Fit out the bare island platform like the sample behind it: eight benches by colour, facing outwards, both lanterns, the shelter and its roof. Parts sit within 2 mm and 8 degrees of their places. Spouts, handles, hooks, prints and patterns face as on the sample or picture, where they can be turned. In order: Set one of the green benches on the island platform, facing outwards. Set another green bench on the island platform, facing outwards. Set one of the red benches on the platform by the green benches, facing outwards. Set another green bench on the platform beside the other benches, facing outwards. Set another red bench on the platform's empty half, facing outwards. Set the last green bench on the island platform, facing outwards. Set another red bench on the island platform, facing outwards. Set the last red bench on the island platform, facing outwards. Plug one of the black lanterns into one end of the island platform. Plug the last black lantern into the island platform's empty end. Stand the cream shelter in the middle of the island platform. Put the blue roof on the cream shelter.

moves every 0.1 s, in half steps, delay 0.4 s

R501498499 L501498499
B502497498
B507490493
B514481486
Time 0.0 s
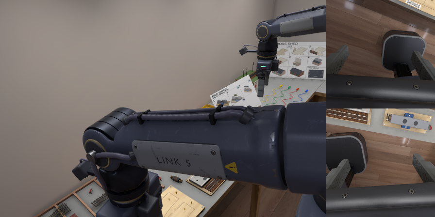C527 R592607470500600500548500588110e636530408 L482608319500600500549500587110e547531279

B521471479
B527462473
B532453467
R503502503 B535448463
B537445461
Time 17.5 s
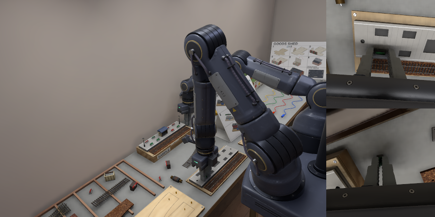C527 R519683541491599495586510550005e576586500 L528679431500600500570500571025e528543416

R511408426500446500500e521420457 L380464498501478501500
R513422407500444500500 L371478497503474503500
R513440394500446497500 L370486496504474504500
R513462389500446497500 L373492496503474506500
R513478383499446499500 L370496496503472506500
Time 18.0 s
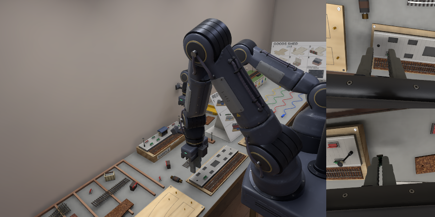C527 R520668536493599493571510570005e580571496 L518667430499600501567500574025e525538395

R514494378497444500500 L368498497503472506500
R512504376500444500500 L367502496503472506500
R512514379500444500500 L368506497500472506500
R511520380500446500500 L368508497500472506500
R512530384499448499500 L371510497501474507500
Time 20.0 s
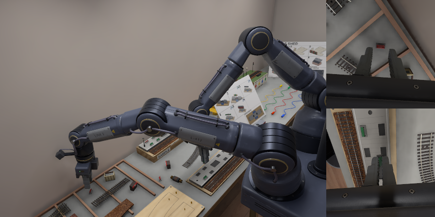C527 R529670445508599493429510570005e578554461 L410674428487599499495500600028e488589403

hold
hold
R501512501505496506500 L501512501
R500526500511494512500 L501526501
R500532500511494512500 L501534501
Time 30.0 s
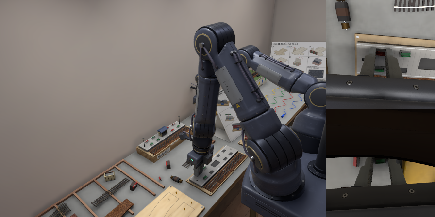C527 R539682570489599508557500582026e588584512 L521678437490599510570500572017e535543422

L503504500
L503504500
L503506500
hold
hold
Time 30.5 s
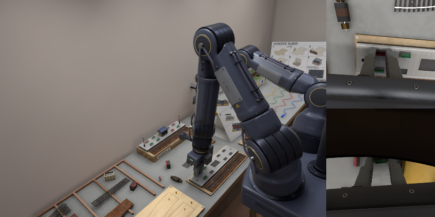C527 R539682570489599508557500582026e588584512 L521679437490599509570500572017e535543422

L504504499
L504502499
L501502499
hold
L501502501
L504502502
hold
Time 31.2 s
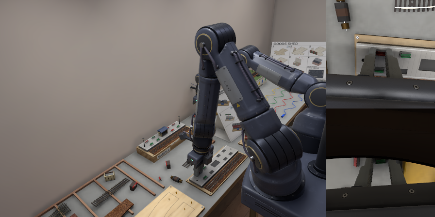C527 R539683570489599508557500582026e588584512 L521679437489599509570501572017e536543423

L506502500
L507502499
hold
L507502496
L506502495
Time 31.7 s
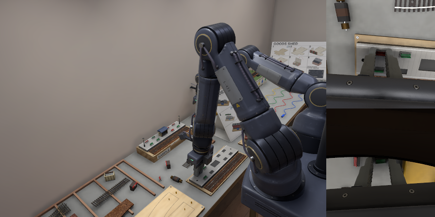C527 R539682570489599508557500582026e588584512 L521679437490599509570501572017e535543423

L504502496
L502502496
L500502497
hold
L500502500
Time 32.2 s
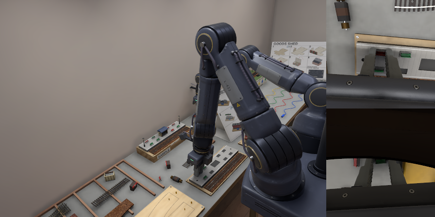C527 R539682570489599508557500582026e588584512 L521679437489599509570501572017e536543424

hold
L501502501
hold
L503504500
hold
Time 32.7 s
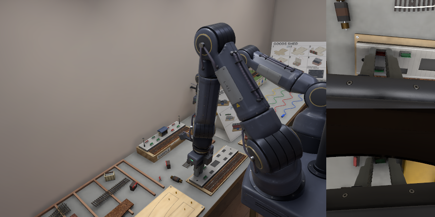C527 R539682570489599508557500582026e588584512 L521679437490599510570500572017e535543423

hold
L504504499501500499508
R501498499500500500487 L504502499
hold
hold
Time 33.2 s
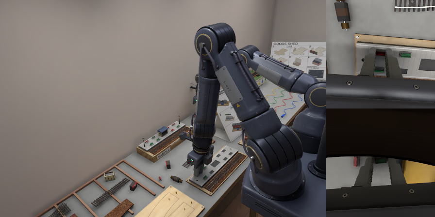C527 R539682570489599508557500582026e588584512 L521679437490599509570501572017e535543423

hold
hold
hold
R500496497 L500496497
R498484491 L500480497
R495468483 L496462493500502500500
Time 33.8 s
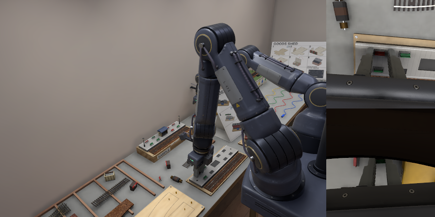C527 R539682570489599508557500582016e588584512 L521679437490599510570500572025e535543424

R486450464500490500500 L480450478499510499500
R480442445500476500500 L460446458497520497491
R475438431500462500500 L441448443495530497500
R477438424500452500500 L436452434493538495500
R477440418500442500500 L432460430492542494500
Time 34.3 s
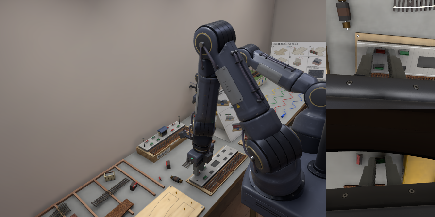C527 R539680568489599508557500582016e588581511 L521675436490599510570500571025e534540417

R478444412500436500500 L428466425490544495500
R480450405500432500500 L430478428492544497500
R481458404499434499500 L441490437492542497500
R483464400499432499500 L456504454493536498500
R486470397500432500500 L475516472493526498500
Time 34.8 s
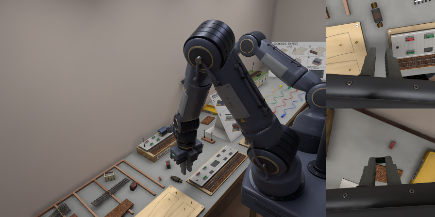C527 R533664551487599504526500597016e590566503 L507663423496600507587500550016e525537381

R490478396499434501500 L491514487496514501500
R492482392499434501500
R496490394499434499500
R497494392500432500500
R500502395500434500500
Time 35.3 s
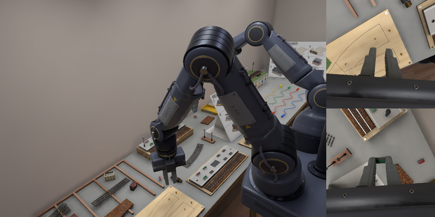C527 R528655529487599496472500596016e594555496 L493661409500600502598499521016e523539374

R503506395500434500500
R504512394499434499500e481498476
R506516395499434499500
R510520397499434501500
R514524396499434501500
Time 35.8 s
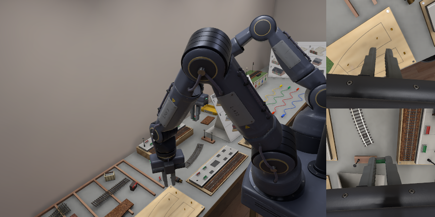C527 R526652499492599489419500558016e595551491 L492662408500600500599500517016e522539374

R517528399500434500500
R518532400500434500500
R521534403500434500500
R523534406500434500500
R524532413500438500500
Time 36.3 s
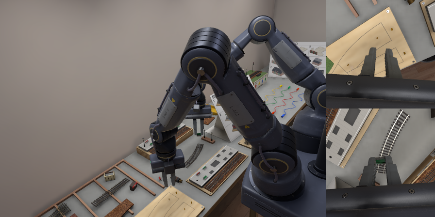C527 R528657472500599486400500502016e590551486 L492662408500600500599500517016e522539374

R524530428499448501500
R520524444499460501500
R515516463500472500500
R510506481500486500500
R505502493
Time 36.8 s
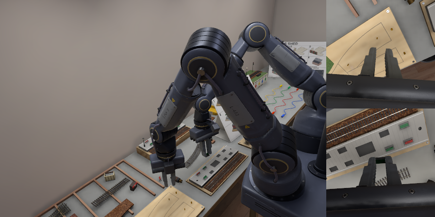C527 R532665447508599489416501446016e582556478 L492662408500600500599500517016e522539374

hold
hold
hold
R503498500
R504498502
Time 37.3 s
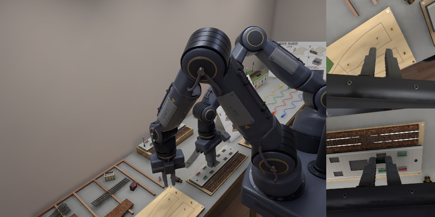C527 R535670438510599491430500429016e578558475 L492662408500600500599500517016e522539374

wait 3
R501512501500498500500
R499526501
R499534501500498500500
R500530500
R501522499
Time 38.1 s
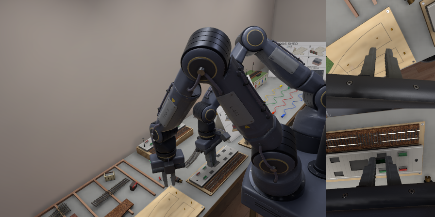C527 R535669439510599490429500429016e578558475 L492662408500600500599500517016e522539374

R501516499
R503512500
R503512500
hold
hold
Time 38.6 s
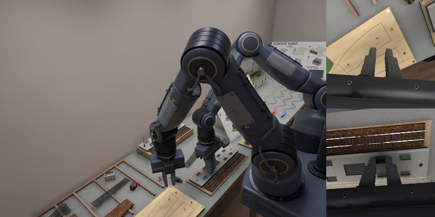C527 R535677439510599491430500428016e575563475 L492662408500600500599500517016e522539374

hold
R503498500
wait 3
R503500500500500500509
hold
R501502501
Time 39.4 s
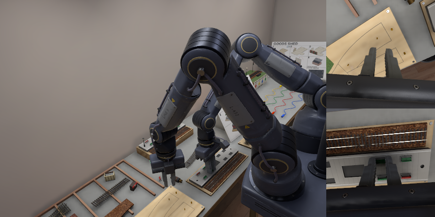C527 R535678439510599490430500428016e574564474 L492662408500600500599500517016e522539374

hold
R501492501 L500498508
R500474506 L493502525
R496456520500504500500 L486506547
R488444546500514500500 L479510567
R481440571500530500491 L475512577
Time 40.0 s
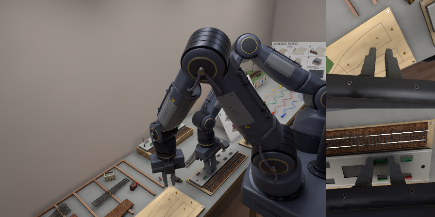C527 R535679439511599490430501428025e574564475 L492662408500600500599500517016e522539374

R480436588500546500500 L473516581
R482436597500556500500 L473522581500500500500
R485436603500564500500 L475528579
R490442606500568500500 L476532570
R496448609500570500500 L485532546
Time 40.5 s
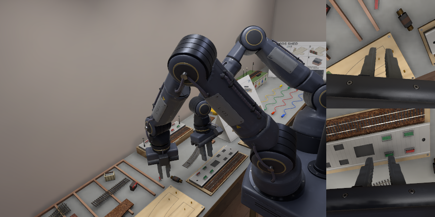C527 R532667450509599489421500439025e580559480 L487665423500600500599500517016e515543382

R501454609500570500500 L493526522
R505458614500570500500
R509462615501570501500 L501502501
R514470614503568500500
R516474617501570499500
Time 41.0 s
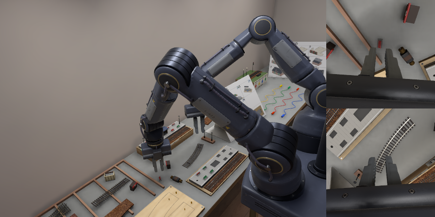C527 R528652477501599486400500493016e592552489 L481673439500600500599500517016e507553396

R521480619500570500500
R525486617500570500500
R531492618500568500500e510506518
R534498615500568500500
R538502614501570501500
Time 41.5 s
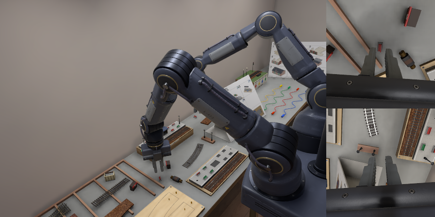C527 R531644507493599488416501554016e601549495 L481674440500600500599500517016e506554397

R541508614503570500500
R544514611501568499500
R549520612500570500500
R554526610500570500500
R554530605501568501500
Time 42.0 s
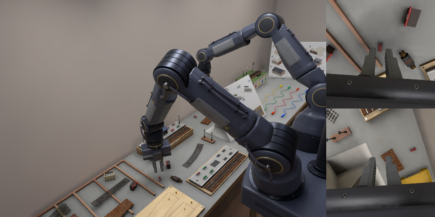C527 R539643537487599495463500593016e605550500 L481674440500600500599500517016e506554397

R557536599503568500500
R560542597501570499500
R562546593500570500500
R565552590500570500500
R566556583501568501500
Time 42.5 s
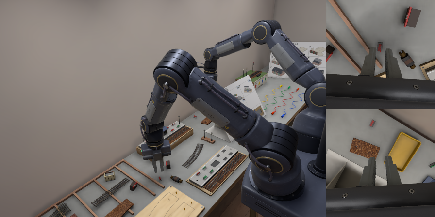C527 R552650566486599503525500597016e605558508 L481674440500600500599500517016e506554397

R565560576503566500500
R560556564503560500500
R550548549500550500500
R539536537500538500500
R524522521500524500500
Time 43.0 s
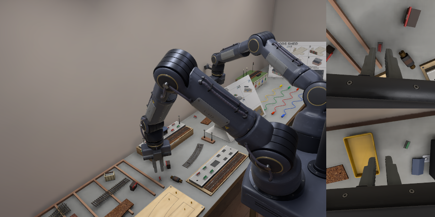C527 R568663589491599510577500564016e605571518 L481674440500600500599500517016e506554397

R511508509
hold
hold
R500498497
hold
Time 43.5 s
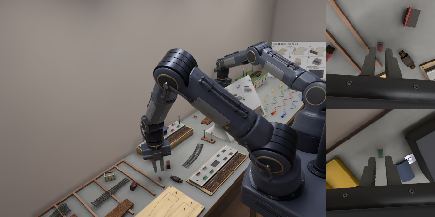C527 R578673600496599513594500533016e606585524 L481674440500600500599500517016e506554397

hold
hold
L499500499
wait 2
L501498499
hold
L501512499
L503528497
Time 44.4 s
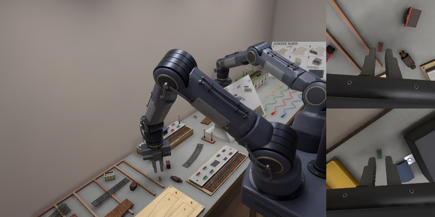C527 R578673600496599513594500533016e606585524 L481674440500600500599500517016e506554397

L503536497
L500532497
L501526499
L501516499
L501508499
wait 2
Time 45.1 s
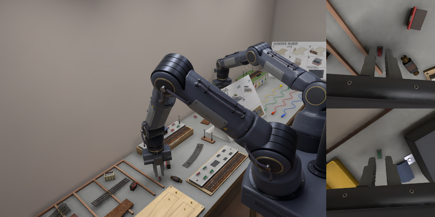C527 R578673600496599513594500533016e606585524 L481680440500600500599500517016e503558400

hold
L501498499500500500491
hold
hold
hold
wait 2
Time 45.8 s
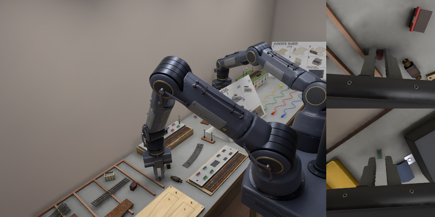C527 R578673600496599513594500533016e606585524 L481683440500600500599500517016e502559401

L501490499500502500500
L503472500500510500500
L515452505500518500500
L539436513500526500500
L567432523500534500500
L592442533500538500500
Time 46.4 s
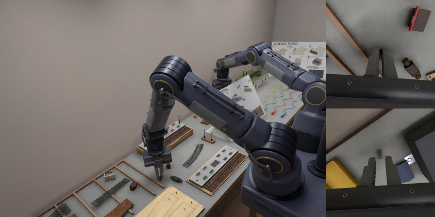C527 R578674600496599513594500533016e606585524 L481682440500600500599500516006e502559401

L607458538500540500500
L618470542500542500500
L617482540500542500500
L615492542501540499500
L618498542500540497500
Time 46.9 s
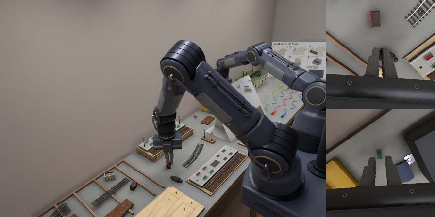C527 R578673600496599513594500533016e606585524 L496667446500600500599500489006e511549397

L619504543499542499500
L614510540500540500500e522512563
L602516535500536500500
L582522528501530499500
L556526520501522499500
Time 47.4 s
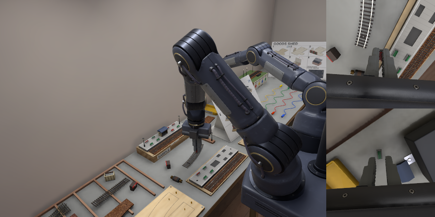C527 R578673600496599513594500533016e606585525 L523664456500600500590500457006e519544406

L532522509501514499500
L513512502
L503502500500502500500
hold
L500498497
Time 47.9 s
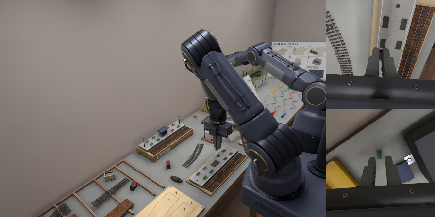C527 R578674600496599513594500533016e606585524 L547669465500600500573500432006e525548421

hold
hold
L499500496
hold
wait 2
R499512499 L500512497
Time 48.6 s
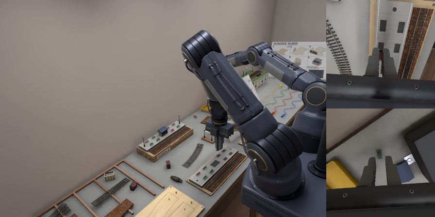C527 R578674600496599513594500533016e606585524 L548670465500600500572500430006e525549423

R496524498 L501526499
R496532498 L501532499500502500500
R499528499501498501500 L501528499
R500524497 L502522496
R500516497 L502516496
R500510497 L500512497
